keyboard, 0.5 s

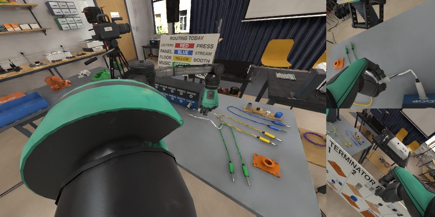R 624 108 -200, -6 100 -2, 41 4 91, 0, tips 16 40 125, 21 53 126, 6 51 123, -12 48 121, -27 48 108. L 189 414 471, 3 94 33, 23 -32 92, 9, tips 15 -34 124, 24 -58 125, 6 -59 125, -10 -42 56, -22 -42 51. Base. Head 69 37. Camera 480, -5 63 77, 100 9 0

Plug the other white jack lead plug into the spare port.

L> a6 r19 s12 i2 q36 x9 thumb 1 0 0 ring 0 -1 -1
